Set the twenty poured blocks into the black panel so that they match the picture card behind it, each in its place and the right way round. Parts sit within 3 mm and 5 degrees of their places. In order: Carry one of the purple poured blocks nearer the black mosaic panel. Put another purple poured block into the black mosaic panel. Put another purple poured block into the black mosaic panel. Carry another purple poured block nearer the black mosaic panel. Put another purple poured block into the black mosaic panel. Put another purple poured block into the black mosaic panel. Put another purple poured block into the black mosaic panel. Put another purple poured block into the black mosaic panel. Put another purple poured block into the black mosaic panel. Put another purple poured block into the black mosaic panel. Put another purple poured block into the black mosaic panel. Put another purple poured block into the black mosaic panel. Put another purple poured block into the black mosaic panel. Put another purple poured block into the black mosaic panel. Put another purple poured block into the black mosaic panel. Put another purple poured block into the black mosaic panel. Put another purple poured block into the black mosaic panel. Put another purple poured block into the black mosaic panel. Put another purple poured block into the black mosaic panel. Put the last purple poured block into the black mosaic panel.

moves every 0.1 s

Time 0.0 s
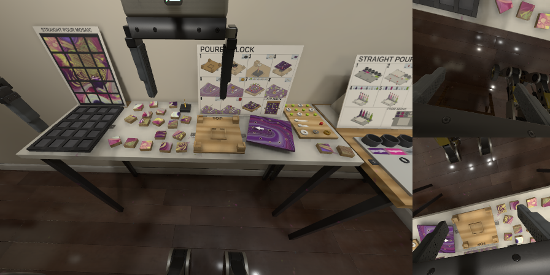C545 R491532305500600500400500505110e560489291 L394553308500600500600500495110e372511241 E503546

hold
B500500504
B500500515
B500500529
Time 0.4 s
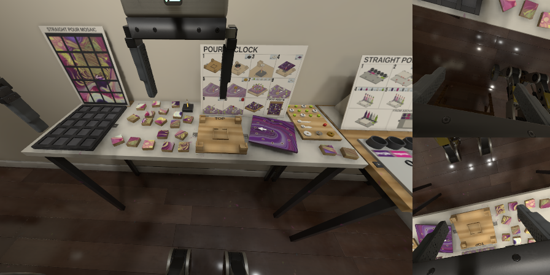C545 R491532305500600500400500505110e561489290 L394553308500600500600500495110e372511242 E503546

L499500499 B500500543
R499500500 B500500555
L499500499 B500500564
R499500500 B500500570
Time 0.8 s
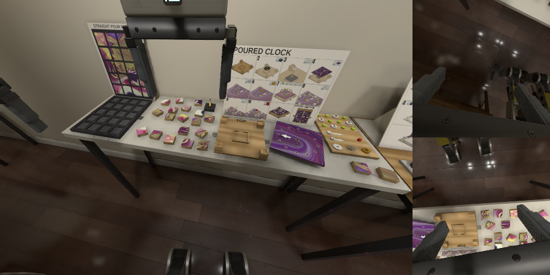C545 R491532305500600500400500505110e562489289 L393553308500600500600500495110e372511244 E503546

B500500573
B500500572
B500500568
B500500561
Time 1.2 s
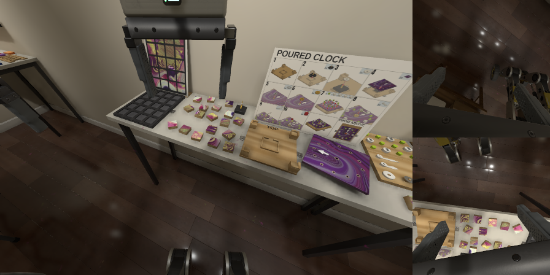C545 R490532305500600500400500505110e562489289 L393553308500600500600500495110e372511243 E503546

B500500552
B500500540
B500500526
R501500500 L501500501 B500500511
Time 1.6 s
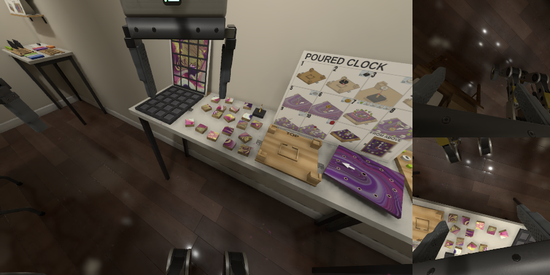C545 R491532305500600500400500505110e560489291 L394553308500600500600500495110e372511241 E503546

B506500502
L501500501 B517500499
B530500499
B541500500
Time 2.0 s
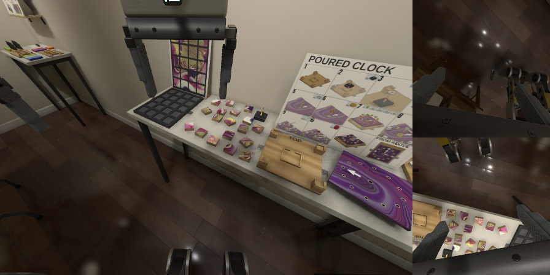C545 R491532305500600500400500505110e560489289 L394553308500600500600500495110e372511239 E503546

B551500500
B558500500
B562500500
B564500500
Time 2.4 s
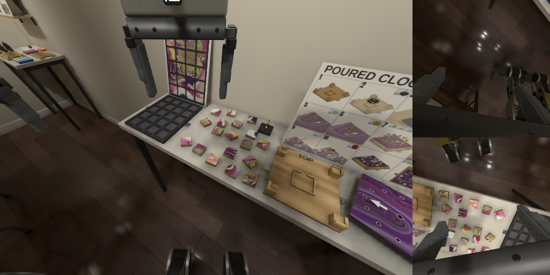C545 R491532305500600500400500505110e560489287 L394553308500600500600500495110e371511237 E503546

B563500500
B558500500
B551500500
B543500500
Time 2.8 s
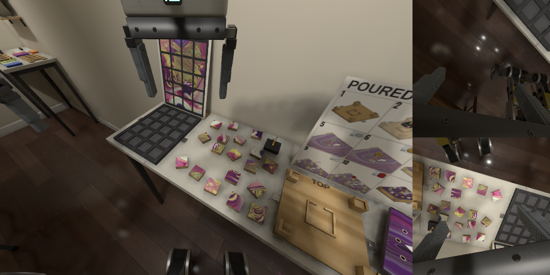C545 R491532305500600500400500505110e560489288 L394553308500600500600500495110e372511238 E503546

B532500500
B519500500
B507500499
B501500491
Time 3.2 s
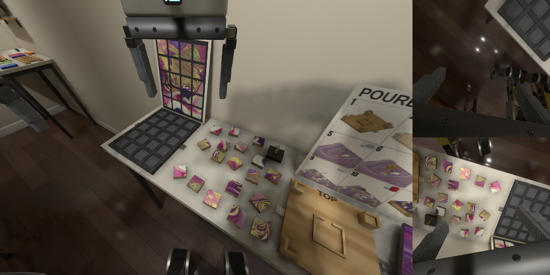C545 R491532305500600500400500505110e560489291 L394553308500600500600500495110e372511240 E503546

B499500477
R501500501 L501500501 B500500462
R502500501 B500500449
L501500501 B501500439
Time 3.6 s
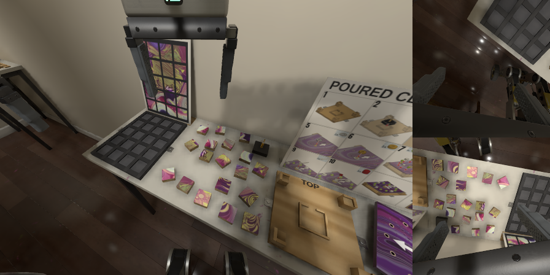C545 R491532305500600500400500505110e559489292 L394553308500600500600500495110e371511238 E503546

B501500432
B501500429
B500500429
B500500432
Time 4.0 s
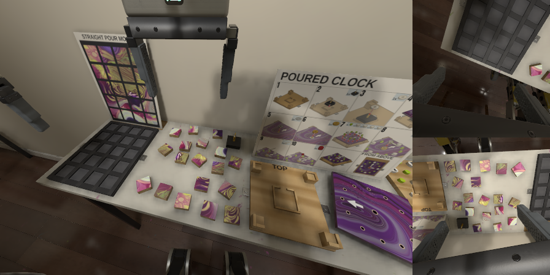C545 R491532305500600500400500505110e559489292 L394553309500600500600500495110e371510238 E503546

B500500439
B500500449
B500500462
B500500476
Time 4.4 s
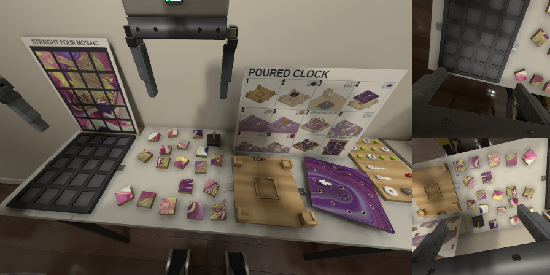C545 R491532305500600500400500505110e560489291 L394553308500600500600500495110e372510240 E503546

L499500499
R499500500
hold
hold
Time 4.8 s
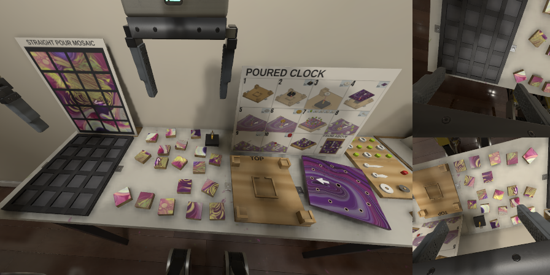C545 R491532305500600500400500505110e560489291 L394553308500600500600500495110e372511241 E503546

hold
E503500
E521498
E549496
E574494
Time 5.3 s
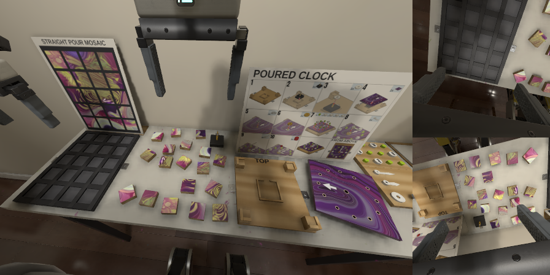C545 R496532306500600500401500512110e565489286 L400553316500600500599500488110e373511250 E507545

E582493
E566494
hold
hold
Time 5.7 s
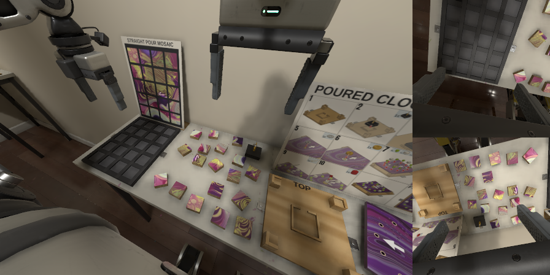C544 R519533303500600500409500541110e578489264 L429554341500600500591500459110e384511286 E524544

hold
hold
hold
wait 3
L499501500500501500500
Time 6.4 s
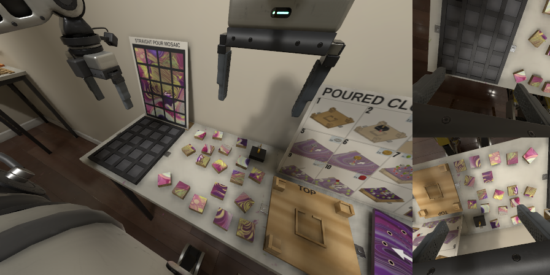C543 R520533302500600500410500543110e579489262 L431554342500600500590500457110e385511288 E525544

L498503499500503499500
L497506498499505499500e497508499
L496509498499507499500e497509499
L497511498499509498500e496512498
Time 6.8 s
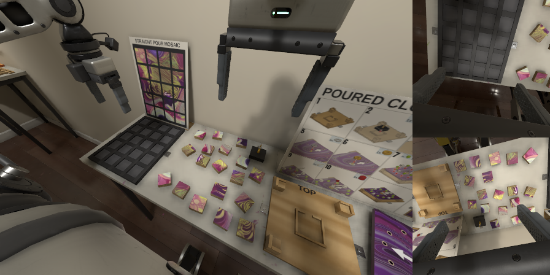C543 R520533302500600500409500543110e579489262 L430557341502600499586498450110e384515287 E525544

L498513498499512497500e496516499
L500514498499514497500e497520502
L504515498499516498500e498520504
L507516498500519498500e500520506
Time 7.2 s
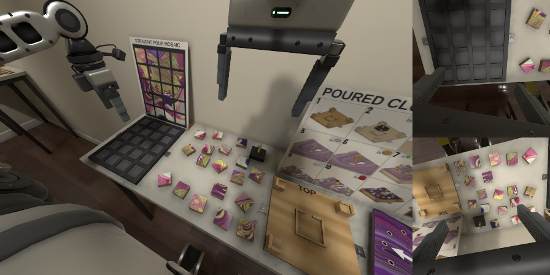C543 R520533302500600500409500543110e579489262 L431563340505600497573494432110e383523288 E525544

L510516499500521498500e501520508
L514515500500522498500e504520511
L517514501500524498500e506519513
Re500499499 L519511501501524499500e508516514
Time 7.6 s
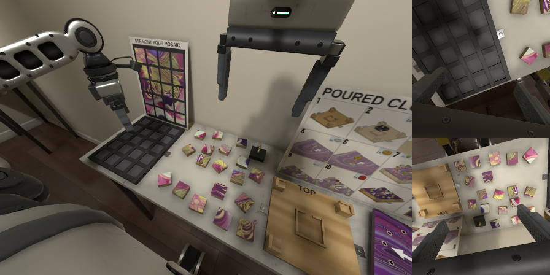C543 R520533302500600500409500543110e579489262 L436569340507600495549492413110e384531292 E525544

L520508502502524500500e508513515
L522506503503526501500e510510518
L521505503503524502500e510506517
L517502502503520502500e510502515
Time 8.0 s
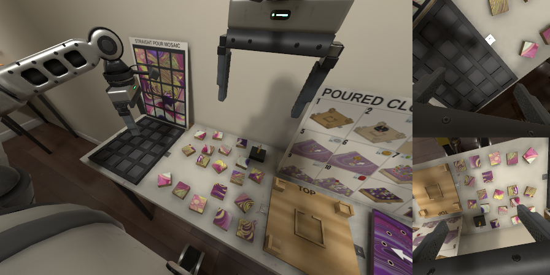C543 R520533302500600500410500543110e579489262 L446572341504600497512496401110e388536299 E525544

L515500502503518502500e508501512
L512500502502515502500e507500510
L510500502502512502500
L507500501501508501500
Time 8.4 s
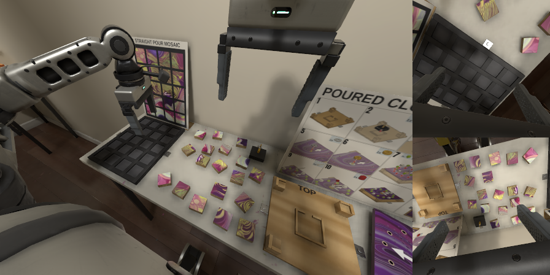C543 R520532302500600500410500543110e579489262 L451572342500600500490500400110e392536304 E525544

L504499500501505501500
hold
L500500500500500500500
hold
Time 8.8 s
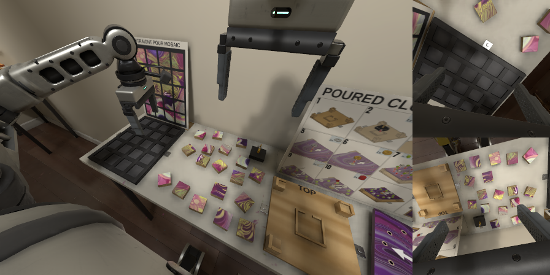C543 R520533302500600500410500543110e579489262 L451572342500600500488500401110e393536305 E525544

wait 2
R501500500
R505501500500502501500
R511501499500504502500e512507499
R516502498500506503500e518511498
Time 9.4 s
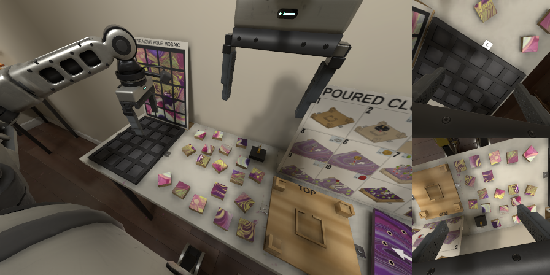C543 R522533302499600500411499545110e581490262 L451572342500600500488500401110e393536305 E525544

R521504498499507503500e522512495
R526505497499509504500e527515492
R531507495499512505500e532519489
R535510493499514505500e535522485
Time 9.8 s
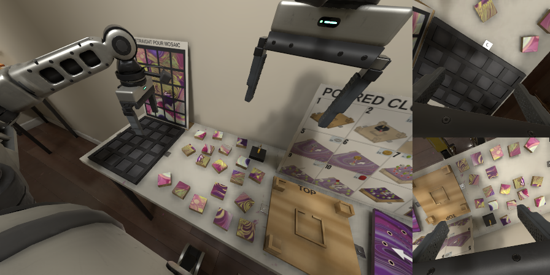C543 R533535301493600500418494557110e593497258 L451572342500600500488500401110e393536305 E525544

R539512491499516504500e536525481
R541515489499517504500e536527476
R543518486499518504500e535529472
R544520482499520503500e534531467
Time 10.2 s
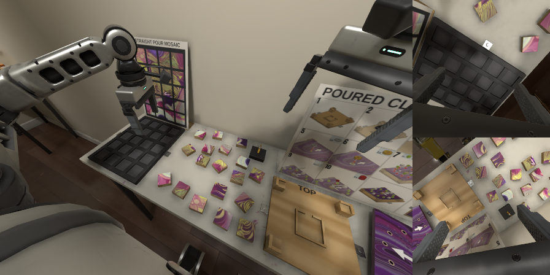C543 R551541296486599501436490576110e609509248 L451572342500600500488500401110e393536305 E525544

R544522479498522502500e531531463
R543524476498522501500e526529460
R542525472498522500500e521527457
R539524469497523499500e518525453
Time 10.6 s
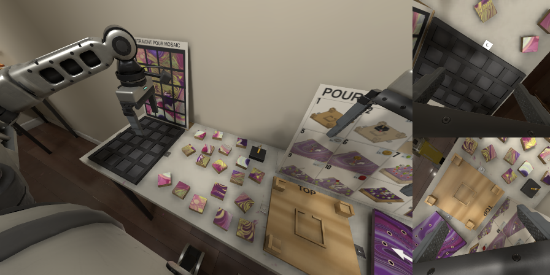C543 R569552285485599504464490593110e620522230 L451572342500600500488500401110e393536305 E525544

R536523468497523498500e513521453
R532522467497521497500e509518453
R528520466497520496500e504514457
R524518467497519496500e501510459
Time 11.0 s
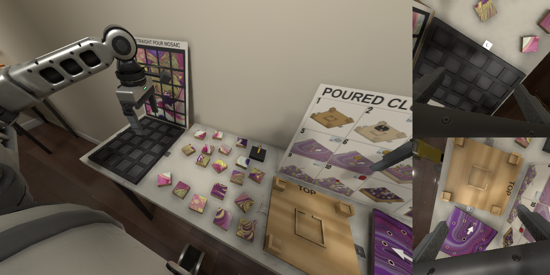C543 R583561271490599505496495600110e624530210 L451572342500600500488500401110e393536305 E525544

R521515469497517496500e499507462
R517513471496515496500e497503466
R513511475497513496500e497502473
R510508480498510496500e496501479
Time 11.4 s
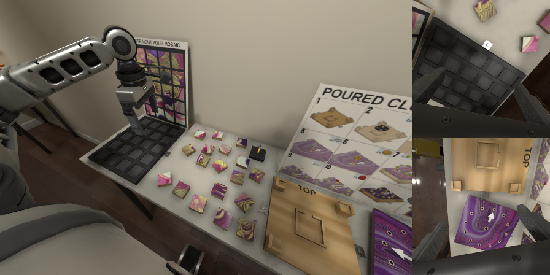C543 R591567258496600502519498598110e623532195 L451572342500600500488500401110e393536305 E525544

R508505484498508497500e497500485
R505503489498505498500
R502502495499502499500
hold
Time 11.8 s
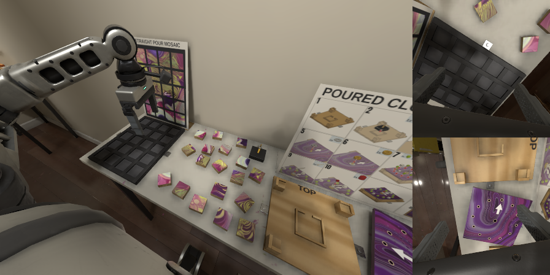C543 R593569253500600500527500596110e622532189 L451572342500600500488500401110e393536305 E525544

R500500500
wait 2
R511505493500507500460 L507506501500504500460
R523511485500515500460 L516514501500510500460
R536517476500526500463 L526522500500518500460
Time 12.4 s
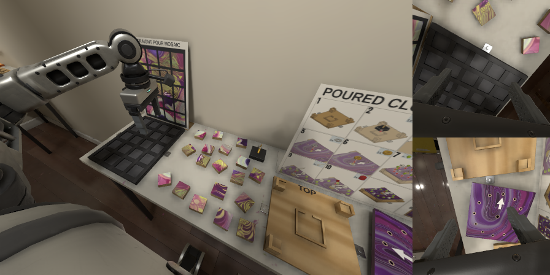C543 R598571250500600500537500593070e620531183 L455575342500600500481500402077e395537307 E525544

R545520471500536500500 L533527501500525500481
R548522469500542500500 L538532501500531500500e524514520
R547522469500545499500 L540533501500533499500e525513519
R545521470500546499500 L538531501500530499500
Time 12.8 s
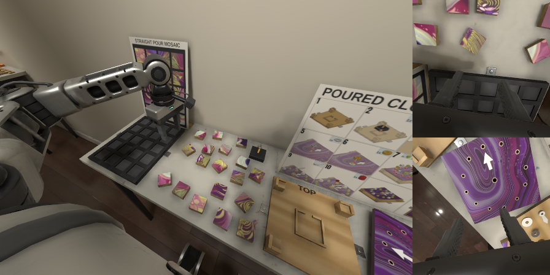C543 R618580237500600500583500556058e610528166 L470588343500600500442500419058e404543315 E525544

R545521470500547500500 L533528501500525500500
R546521470500546500500 L524522500500517500500
R547522469500545499500e493497492 L514516500501509499500
R547522469500542499500e497502496 L506508500
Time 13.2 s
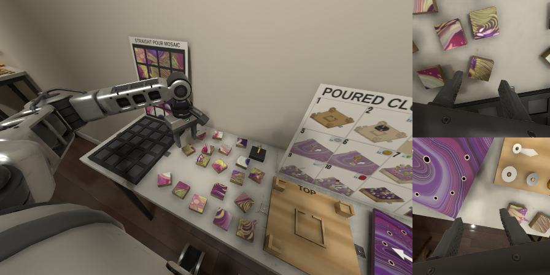C543 R638590224500600500599500489058e606525160 L481598343500600500422500438058e413548319 E525544

R545521470500537499500 L502503500500501500500
R535518477500526500500 L500500501
R522514486500515500500
R510507495500506499500
